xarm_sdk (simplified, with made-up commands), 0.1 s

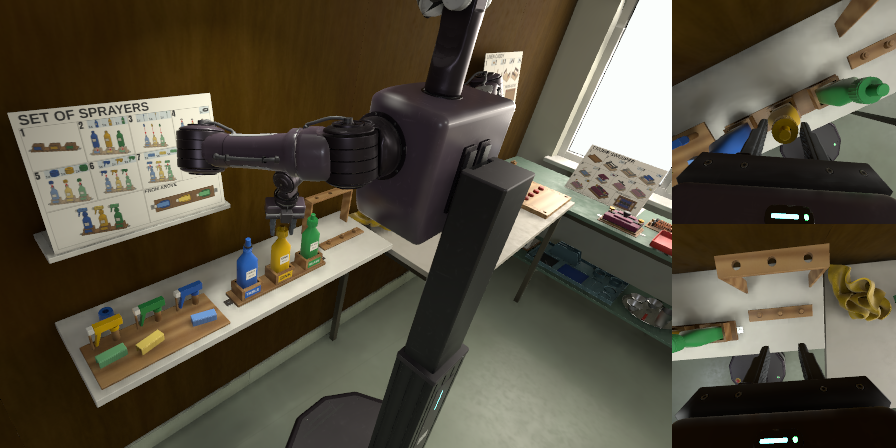R 414 -299 1052, 18 0 -98, -1 -100 0, 40. L 434 54 992, 19 -11 -98, -51 -86 0, 46. Base. Camera -351 731 1691, 55 -65 -53, -70 -70 13
right.set_servo_cartesian([413.5, -299.4, 1052.5, -180.0, -10.5, -0.7])
right.set_gripper_position(310)
left.set_servo_cartesian([433.8, 53.8, 992.3, 180.0, -12.5, -30.7])
left.set_gripper_position(353)
base.move(0.0, 0.0, 0.0)

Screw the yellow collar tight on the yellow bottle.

right.set_servo_cartesian([413.6, -299.9, 1052.1, -180.0, -10.4, -0.7])
left.set_servo_cartesian([434.0, 52.5, 991.8, 180.3, -3.2, -30.3])
base.move(-0.1, 0.0, 0.0)
